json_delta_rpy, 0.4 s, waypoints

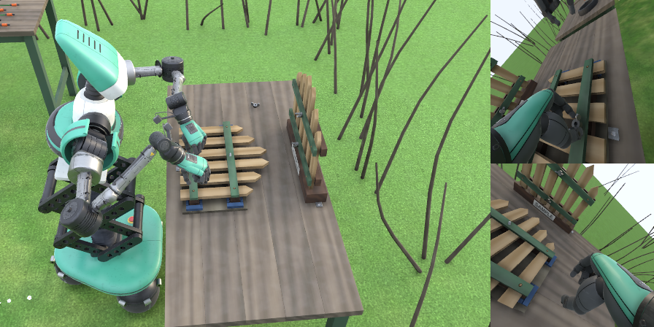R 433 -358 200, 0 -1 -100, 100 0 0, 24, tips 15 19 125, 15 74 126, 6 43 74, -10 41 66, -21 39 60. L 418 -105 80, 1 0 -100, -57 82 -1, 13, tips 17 -25 125, 15 -63 126, 7 -45 63, -10 -43 56, -21 -38 56. Base. Camera 452 -1496 1405, 9 70 -70, 99 -10 2

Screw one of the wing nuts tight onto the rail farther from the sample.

{"right": {"position": {"x": 0.3, "y": -0.3, "z": -0.2}, "thumb": {"thumb_x": 0.2, "thumb_y": -0.3, "thumb_z": 0.0}, "index": {"index_x": -0.1, "index_y": -0.3, "index_z": 0.0}, "middle": {"middle_x": 0.4, "middle_y": 0.3, "middle_z": 0.1}, "ring": {"ring_x": 0.0, "ring_y": 0.0, "ring_z": 0.2}, "little": {"little_x": -0.4, "little_y": -0.2, "little_z": -0.6}}, "left": {"position": {"x": 13.6, "y": -2.0, "z": 0.1}, "rotation": {"roll": -0.2, "pitch": 0.5, "yaw": 0.0}, "grip": 0.35, "thumb": {"thumb_x": -1.3, "thumb_y": 14.3, "thumb_z": -0.3}, "index": {"index_x": -0.1, "index_y": -14.6, "index_z": 0.0}, "middle": {"middle_x": -0.5, "middle_y": 1.7, "middle_z": 7.4}, "ring": {"ring_x": 0.0, "ring_y": 2.6, "ring_z": 5.2}, "little": {"little_x": 0.0, "little_y": -1.0, "little_z": 3.0}}}
